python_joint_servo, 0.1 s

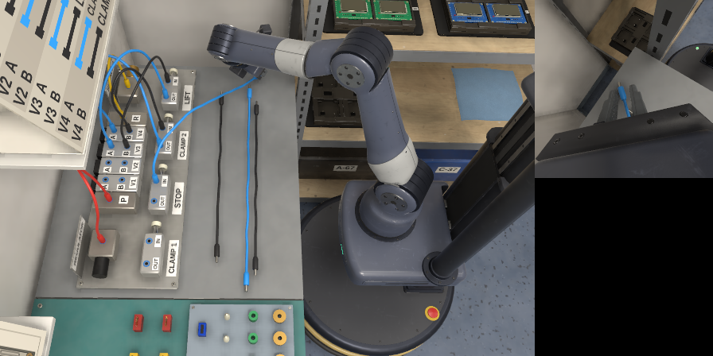R joints 31 35 73 -32 80 -73, 405 -345 53, -35 -41 -84, -76 65 1, 23. Torso joints 301. Base. Camera 426 545 1073, -4 -48 -88, -100 1 4
arm.servo_j([0.541, 0.607, 1.274, -0.567, 1.402, -1.270])
arm.gripper.move(0.023)
torso.move(0.301)
base.move(0.000, 0.000, 0.000)

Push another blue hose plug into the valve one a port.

arm.servo_j([0.543, 0.598, 1.324, -0.640, 1.326, -1.308])
